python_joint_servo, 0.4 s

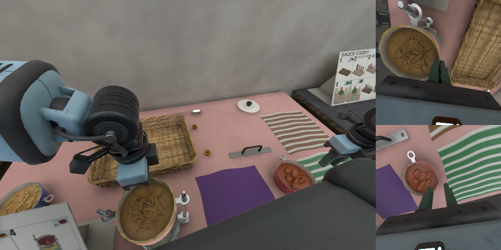R joints 129 114 -111 123 82 -90 22, 257 -543 934, 1 0 -100, -21 -98 0, 27. L joints 130 18 -103 119 -76 75 1, 349 26 1010, -2 -1 -100, 100 -10 -2, 3. Torso joints 452. Base. Head -18 46. Camera 163 -25 1368, 66 -22 -72, -31 -95 0
right.servo_j([2.244, 1.987, -1.931, 2.141, 1.424, -1.565, 0.386])
right.gripper.move(0.027)
left.servo_j([2.271, 0.318, -1.801, 2.070, -1.329, 1.307, 0.015])
left.gripper.move(0.003)
torso.move(0.452)
base.move(0.000, 0.000, 0.000)
head.move(-0.316, 0.800)

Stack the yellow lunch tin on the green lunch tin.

left.servo_j([2.251, 0.312, -1.814, 2.068, -1.346, 1.296, 0.018])
left.gripper.move(0.000)
